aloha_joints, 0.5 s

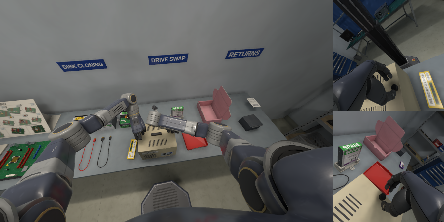R joints 13 46 -81 76 21 -115 138, 449 -113 1019, 0 0 -100, 16 -99 0, 31, tips 15 24 124, 24 69 125, 6 70 125, -10 40 66, -22 39 59. L joints 14 63 -85 46 92 -102 -135, 453 110 1026, 0 0 -100, 98 20 0, 31, tips 15 -24 124, 24 -70 125, 7 -70 125, -10 -40 66, -21 -39 60. Torso joints 824. Base. Head -10 52. Camera 109 -13 1678, 60 -11 -79, -17 -98 0
[0.248, 1.094, -1.481, 0.807, 1.609, -1.776, -2.362, 0.32, 0.015, -0.024, 0.124, 0.024, -0.070, 0.125, 0.007, -0.070, 0.125, -0.010, -0.040, 0.066, -0.021, -0.039, 0.060, 0.219, 0.795, -1.422, 1.332, 0.369, -2.011, 2.410, 0.32, 0.015, 0.024, 0.124, 0.024, 0.069, 0.125, 0.006, 0.070, 0.125, -0.010, 0.040, 0.066, -0.022, 0.039, 0.059, 0.824, 0.000, 0.000, 0.000, -0.174, 0.908]

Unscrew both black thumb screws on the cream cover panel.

[0.194, 1.098, -1.493, 0.752, 1.600, -1.783, -2.438, 0.32, 0.015, -0.024, 0.124, 0.024, -0.070, 0.125, 0.007, -0.070, 0.125, -0.010, -0.041, 0.065, -0.021, -0.039, 0.060, 0.201, 0.857, -1.462, 1.290, 0.499, -2.015, 2.536, 0.32, 0.015, 0.024, 0.124, 0.023, 0.069, 0.125, 0.006, 0.070, 0.125, -0.010, 0.040, 0.065, -0.021, 0.039, 0.059, 0.823, 0.000, 0.000, 0.000, -0.173, 0.907]
